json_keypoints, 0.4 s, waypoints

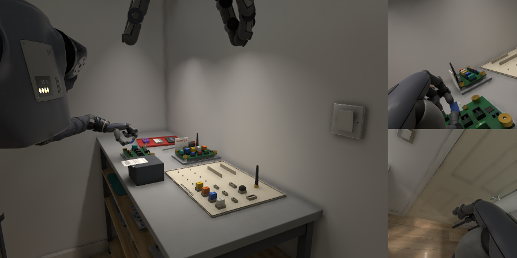R 399 -270 454, 0 0 -100, 100 0 0, 96, tips 15 -12 123, 21 106 124, 4 106 125, -13 107 122, -28 104 102. L 178 641 87, 57 -17 -80, -81 -23 -53, 6, tips 18 -31 107, 18 -61 109, 6 -45 64, -10 -41 56, -22 -41 52. Base. Camera 390 -574 414, 6 97 -21, 100 -6 0
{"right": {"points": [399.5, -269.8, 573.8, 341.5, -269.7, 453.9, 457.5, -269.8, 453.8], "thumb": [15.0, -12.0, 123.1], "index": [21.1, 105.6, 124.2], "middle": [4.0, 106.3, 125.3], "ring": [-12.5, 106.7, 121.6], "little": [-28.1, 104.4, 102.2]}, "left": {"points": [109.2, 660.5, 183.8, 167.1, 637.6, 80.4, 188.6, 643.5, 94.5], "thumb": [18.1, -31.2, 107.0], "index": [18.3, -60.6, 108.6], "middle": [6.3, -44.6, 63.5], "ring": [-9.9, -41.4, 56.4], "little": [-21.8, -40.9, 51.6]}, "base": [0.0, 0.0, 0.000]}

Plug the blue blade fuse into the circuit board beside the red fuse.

{"right": {"points": [399.8, -269.8, 573.6, 341.7, -269.7, 453.6, 457.7, -269.8, 453.6]}, "left": {"points": [175.5, 599.3, 206.8, 222.2, 588.1, 96.4, 239.9, 588.1, 105.8], "thumb": [18.2, -39.0, 102.7], "index": [19.6, -51.6, 103.6], "middle": [6.3, -44.7, 63.4], "ring": [-9.9, -43.4, 55.5], "little": [-21.7, -41.8, 50.7]}}
